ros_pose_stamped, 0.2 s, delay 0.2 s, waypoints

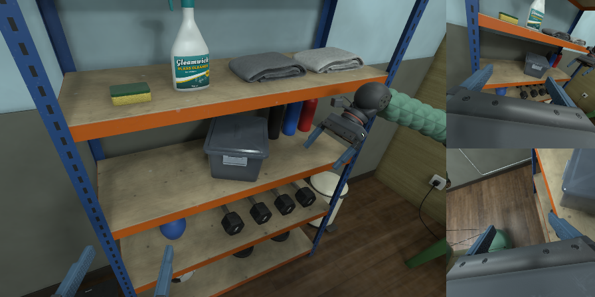R 475 -424 224, 44 49 -75, 70 -71 -5, 110. L 753 78 298, 35 -93 -8, -93 -35 4, 110. Camera 561 212 638, 27 -77 -58, -93 -35 3
right_pose: {position: {x: 0.4754, y: -0.4235, z: 0.2238}, orientation: {x: -0.869, y: -0.348, z: -0.316, w: 0.154}}
right_gripper: {position: 0.1100}
left_pose: {position: {x: 0.7528, y: 0.0782, z: 0.2981}, orientation: {x: 0.612, y: -0.406, z: 0.549, w: 0.398}}
left_gripper: {position: 0.1100}

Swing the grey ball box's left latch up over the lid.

right_pose: {position: {x: 0.4694, y: -0.4341, z: 0.2204}, orientation: {x: -0.886, y: -0.305, z: -0.306, w: 0.166}}
left_pose: {position: {x: 0.7527, y: 0.0783, z: 0.2981}, orientation: {x: 0.612, y: -0.406, z: 0.550, w: 0.398}}
